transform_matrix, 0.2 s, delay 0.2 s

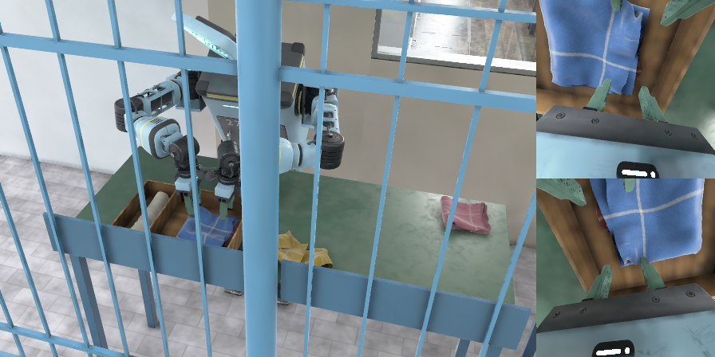R 560 -52 62, 1 8 -100, 100 0 1, 50. L 557 57 61, 0 -8 -100, -100 0 0, 50. Base. Camera 1869 566 1170, -79 -22 -58, -27 96 0
right matrix: -0.004 1.000 0.007 0.560 0.997 0.004 0.081 -0.052 0.081 0.007 -0.997 0.062; gripper: 0.050
left matrix: 0.004 -1.000 0.003 0.557 -0.997 -0.004 -0.083 0.057 0.083 -0.003 -0.997 0.061; gripper: 0.050
base: 0.000 0.000 0.000

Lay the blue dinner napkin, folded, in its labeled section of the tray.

right matrix: -0.003 1.000 0.006 0.560 0.997 0.003 0.081 -0.051 0.081 0.006 -0.997 0.085
left matrix: 0.004 -1.000 0.000 0.556 -0.997 -0.003 -0.082 0.057 0.082 0.001 -0.997 0.083
